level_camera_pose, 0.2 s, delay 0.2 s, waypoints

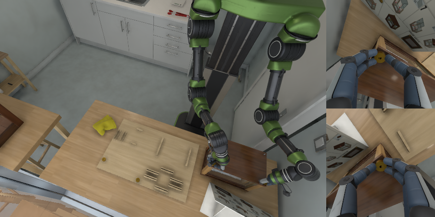R 351 970 274, 0 100 1, -59 -1 81, 16, tips 0 -18 144, 12 14 145, -12 15 146. L 624 970 176, 2 100 0, -99 2 -12, 16, tips 0 17 144, 12 -16 146, -12 -15 145. Base. Camera 2038, 5 83 55, 100 -6 0
R588742318500600501441499581016t500500500i500500500m500500500 L656742294502600500401502488016t500500500i500500500m500500500 B500500500

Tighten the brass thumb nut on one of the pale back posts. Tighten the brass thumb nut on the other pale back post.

R588742318500600500445500584022t500497500i500503500m500503500 L656742294501600500400501494024t500504500i500497500m500497500
